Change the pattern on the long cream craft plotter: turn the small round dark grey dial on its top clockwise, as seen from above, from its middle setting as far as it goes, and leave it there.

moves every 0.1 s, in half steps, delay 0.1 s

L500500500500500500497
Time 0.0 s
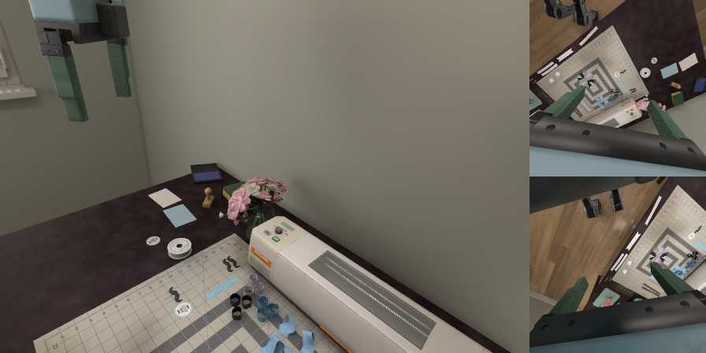C529 R444539241500600500502500600110e437520173 L446531346500600500502500600110e374505342

L508506503500496500500
L520514508501492499493e516514515
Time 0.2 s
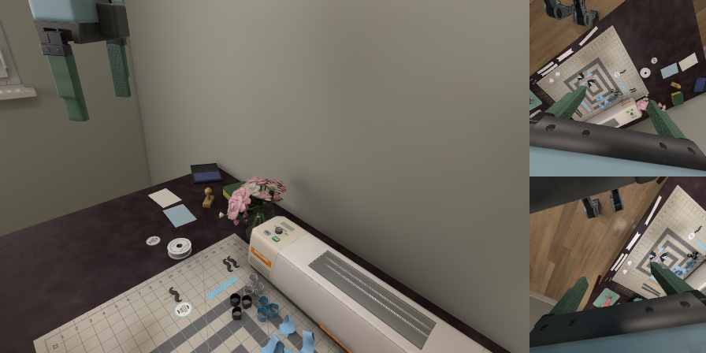C529 R444539241500600500502500600110e437520173 L447531346500600500501500600107e375505342

L535524515503488497500e524518521
L550534521503482494490e530514515
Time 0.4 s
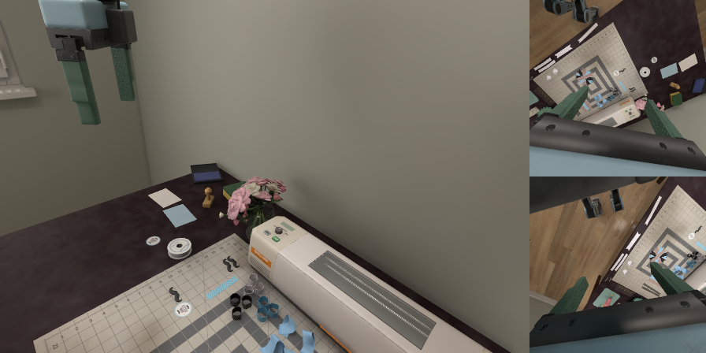C529 R444539241500600500502500600110e437520173 L450534348501600501497499600100e377507344

L562544525504474493500e538512510
L575554532506470491489e548514508
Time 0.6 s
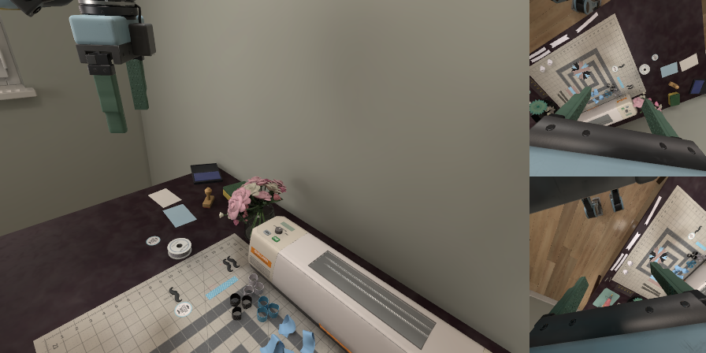C529 R444539241500600500502500600110e437520173 L457539350503600503487497599090e382508345

L582560536506468491500e555516507
L582562536506466491490e559524511
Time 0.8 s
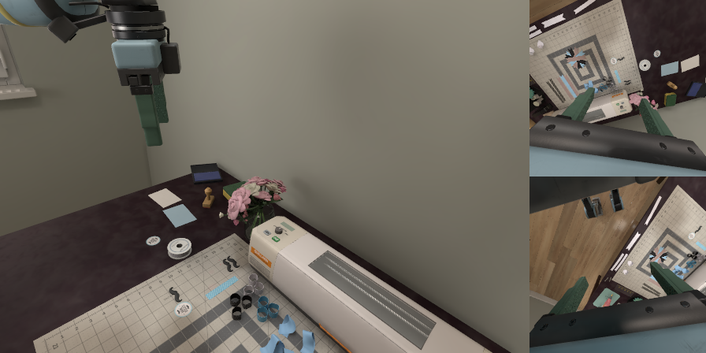C529 R444539241500600500502500600110e437520173 L466545354506600506475496597079e388510346

L582564536504466490500e559530511
L579564536506466489490e559526505
